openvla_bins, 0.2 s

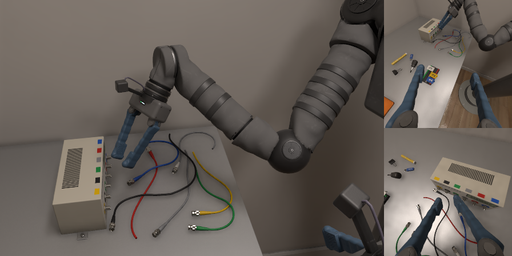R -163 71 949, -45 88 10, -67 -41 62, 30. L 141 176 552, -37 12 92, 89 -23 39, 124. Camera 726, -1 -82 -57

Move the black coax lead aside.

125 153 137 129 125 127 62 128 128 128 128 128 128 255
